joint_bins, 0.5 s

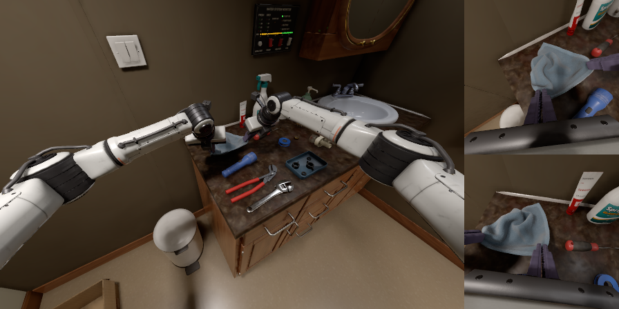R joints 83 13 -84 46 83 -55 2, 731 -66 883, 44 31 -84, 52 -86 -4, 4. L joints 74 20 -75 80 46 -79 63, 653 87 883, 53 0 -85, 7 -100 4, 5. Torso joints 327. Base. Head 0 42. Camera 154 0 1303, 74 0 -67, 0 -100 0

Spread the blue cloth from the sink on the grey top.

135 134 139 134 132 129 123 7 139 135 131 140 127 125 135 13 128 128 128 128 128 128
